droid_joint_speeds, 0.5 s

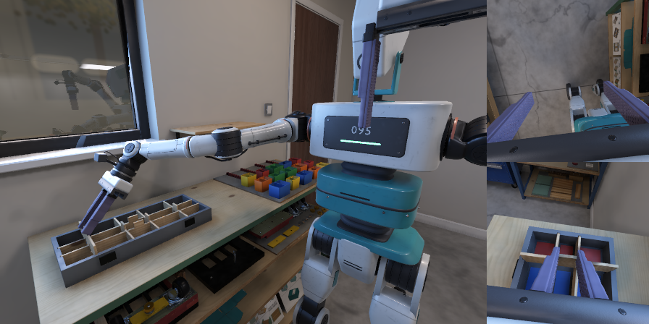R joints 86 7 96 53 -52 -65 -70, 689 -553 97, 66 -1 -75, -2 -100 0, 31. L joints 153 22 -124 79 -36 100 -136, 414 150 413, 0 0 -100, 0 -100 0, 128. Torso joints 384. Base. Camera 793 185 443, -70 -67 -26, -69 73 -2

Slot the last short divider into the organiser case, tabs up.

[-0.04, 0.01, 0.03, -0.01, 0.06, 0.03, -0.04, 0.85, 0.00, 0.00, 0.00, 0.00, 0.00, 0.00, 0.00, 0.00, 0.000, 0.000, 0.000, 0.000]
